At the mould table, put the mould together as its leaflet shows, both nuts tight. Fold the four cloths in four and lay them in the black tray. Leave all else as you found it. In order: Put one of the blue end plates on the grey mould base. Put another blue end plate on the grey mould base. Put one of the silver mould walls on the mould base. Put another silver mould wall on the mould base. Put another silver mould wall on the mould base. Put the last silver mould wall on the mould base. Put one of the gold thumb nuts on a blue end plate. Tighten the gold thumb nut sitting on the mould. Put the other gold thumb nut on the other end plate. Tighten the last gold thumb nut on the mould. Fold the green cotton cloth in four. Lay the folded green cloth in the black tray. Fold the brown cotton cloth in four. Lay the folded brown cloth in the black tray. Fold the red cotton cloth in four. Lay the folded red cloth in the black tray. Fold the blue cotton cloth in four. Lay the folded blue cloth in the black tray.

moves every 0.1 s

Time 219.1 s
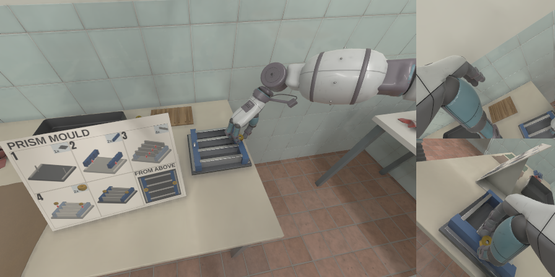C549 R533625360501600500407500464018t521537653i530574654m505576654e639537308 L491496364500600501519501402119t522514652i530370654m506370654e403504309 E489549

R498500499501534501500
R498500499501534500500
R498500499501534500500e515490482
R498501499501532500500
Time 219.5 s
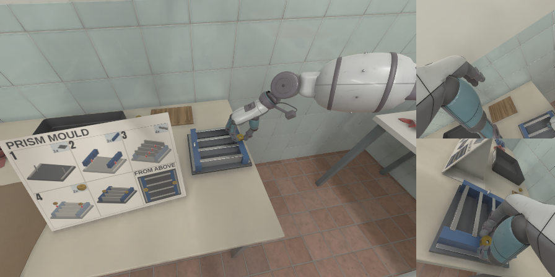C549 R532624360501600499401501511018t521537653i530574654m505577654e646533300 L491495363500600501519501402119t522514652i530370654m506370654e403503309 E489549

R498500499501529501500
R498501499500527500500e507502491
R498501499500527500500e509511490
R498501499501528500500t506527491
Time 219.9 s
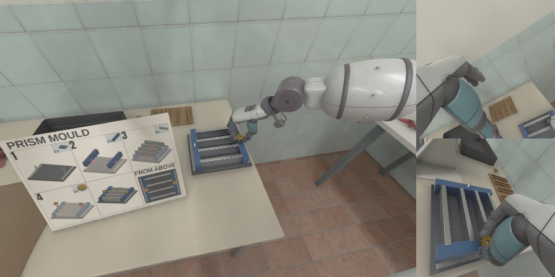C549 R532625360500600499413501549018t520537653i530574654m505577654e650533296 L491496364500600501519501402119t522514652i530370654m506370654e403503309 E489549

R498501499501529500500
R498501499501531499500
R498501500501532499500
R498500500501533499500e492509510
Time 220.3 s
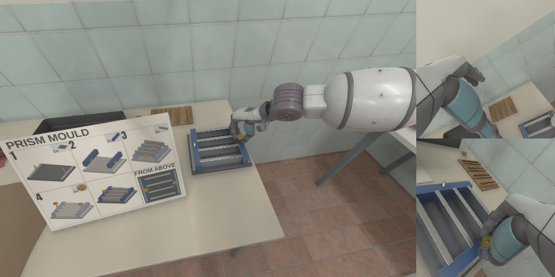C549 R532624361500600499441500581018t520537653i530574654m505577655e650537296 L491496363500600501519501402119t522514652i530370654m506370654e403503309 E489549

R498500500501534499500
R498501500501535499500e483505521
R498501500501534499500
R499500500500534499500
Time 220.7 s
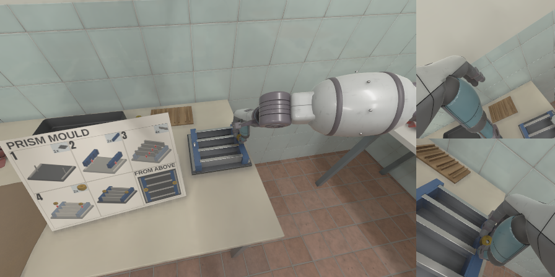C549 R532624361499600500484500599018t521538653i530575654m505577655e645540302 L491496364500600501519501402119t522514652i530370654m506370654e403503309 E489549

R499500501500534498500e473504529
R499501501500534498500
R499500501500531498500
R499500500500528498500e473505524
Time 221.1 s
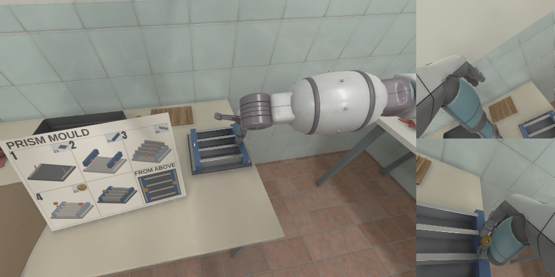C549 R532624361499600500530500595018t521538653i531575654m505577655e635542312 L491496364500600501519501402119t522514652i530370654m506370654e404503309 E489549

R499500500500524498500
R499500500500521498500
R499500500500517499500i499485494m501490495
R499500500500513499500e485501511
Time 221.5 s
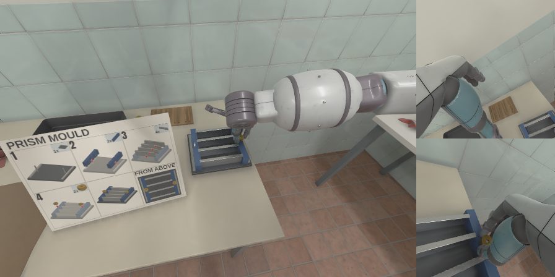C549 R532625361499600500557500582018t521538653i531575654m505577655e628545319 L491496364500600501519501402119t522514652i530370654m506370654e403503309 E489549

R500500500499508499500
hold
R499500500
Rt504523493i499486496m501490497
